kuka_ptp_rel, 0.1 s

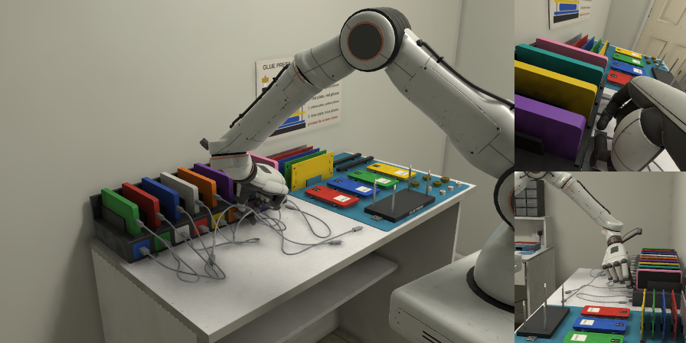R joints -24 46 88 -77 69 134, 739 99 28, 38 -5 -93, 8 -99 9, 0, tips 21 51 155, 26 81 159, 10 64 89, -14 62 79, -32 59 72. Torso joints 518. Base. Camera -288 748 572, 79 -51 -34, -55 -84 -2

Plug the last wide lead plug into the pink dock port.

GRIP(0.0)
SET_thumb({thumb_x -6.0, thumb_y -15.0, thumb_z 7.0})
SET_index({index_x -3.0, index_y 16.0, index_z 11.0})
